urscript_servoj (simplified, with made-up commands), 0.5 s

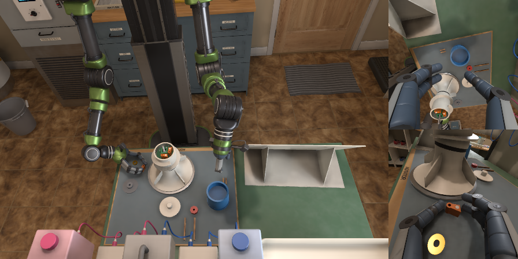R joints 15 5 52 48 -99 -44, 434 -102 839, 39 84 -38, 91 -29 29, 31, tips 0 -25 145, 12 24 147, -12 24 147. L joints 9 13 106 18 -83 155, 582 266 1084, 0 0 -100, 94 -33 0, 42, tips 0 30 145, 12 -29 147, -12 -29 147. Torso joints 788. Base. Camera 1101 234 1983, -60 -6 -80, 2 100 -9
right: servoj([0.2658, 0.0919, 0.9114, 0.8298, -1.7307, -0.7683])
right: rq_move(192)
right: set_thumb([0.000, -0.025, 0.145])
right: set_index([0.012, 0.024, 0.147])
right: set_middle([-0.012, 0.024, 0.147])
left: servoj([0.1585, 0.2265, 1.8573, 0.3150, -1.4523, 2.7129])
left: rq_move(171)
left: set_thumb([0.000, 0.030, 0.145])
left: set_index([0.012, -0.029, 0.147])
left: set_middle([-0.012, -0.029, 0.147])
set_torso([0.788])
set_base([0.000, 0.000, 0.0000])

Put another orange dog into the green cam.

right: servoj([0.2650, 0.0912, 0.9129, 0.8285, -1.7297, -0.7659])
right: rq_move(213)
right: set_thumb([0.000, -0.020, 0.145])
right: set_index([0.012, 0.019, 0.147])
right: set_middle([-0.012, 0.018, 0.146])
set_base([0.000, 0.000, -0.0002])
